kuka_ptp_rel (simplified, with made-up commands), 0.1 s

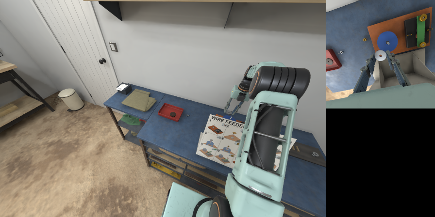R joints 1 50 -10 64 8 66 -9, 655 -74 991, 0 0 -100, -4 -100 0, 39. Torso joints 405. Base. Camera -5 165 1544, 65 26 -71, 37 -93 0

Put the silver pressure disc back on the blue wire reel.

PTP_REL {A1 1.34, A2 2.17, A3 0.10, A4 -2.85, A5 0.11, A6 0.65, A7 -0.92}
GRIP(29.5)
